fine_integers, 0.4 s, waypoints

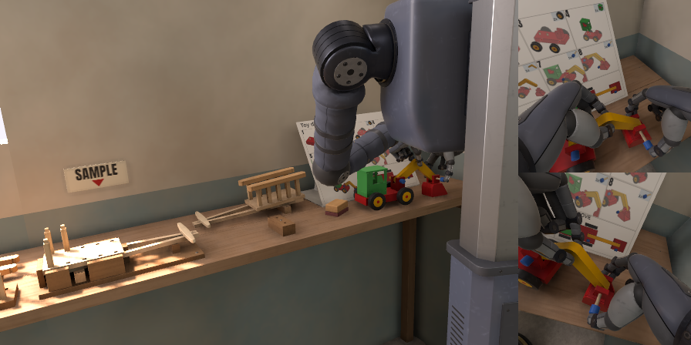R 532 -215 68, -16 31 -94, 96 25 -8, 65, tips 15 5 124, 24 85 125, 6 85 125, -10 40 66, -21 39 60. L 534 -144 122, 12 -51 -85, -97 -23 0, 4, tips 15 -34 124, 16 -60 125, 7 -45 63, -10 -43 56, -22 -42 50. Base. Camera -732 455 443, 97 -6 -24, -8 -99 -7
53223,-21500,6803,-17301,-22141,-2199,6535,1482,507,12421,2360,8550,12504,595,8535,12518,-974,4035,6582,-2136,3885,5975,53443,-14440,12175,21494,-17006,6037,374,1456,-3376,12360,1563,-5977,12503,652,-4523,6260,-1046,-4271,5583,-2201,-4176,5048,0,0,0

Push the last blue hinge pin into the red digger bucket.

53334,-21431,6695,-17438,-22211,-2497,622,1790,4939,11531,2180,6247,12208,608,6445,12035,-974,4035,6282,-2042,3885,5655,53454,-14443,12162,21494,-17013,6041,0,1656,-4576,11960,1781,-4883,12062,648,-4533,6265,-1068,-4299,5576,-2158,-4176,5036,7,2,2
